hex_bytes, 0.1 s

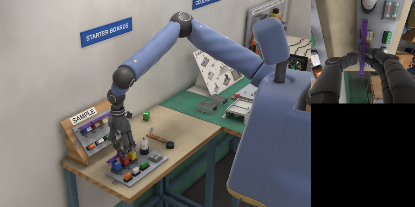R -162 972 1489, 4 100 -3, 78 -5 -62, 5, tips 0 -15 175, 15 13 178, -15 13 178. Camera 1069, -1 45 89, 100 1 0

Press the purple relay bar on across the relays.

7FD7FE817800800800FFF800800800800800800800800800
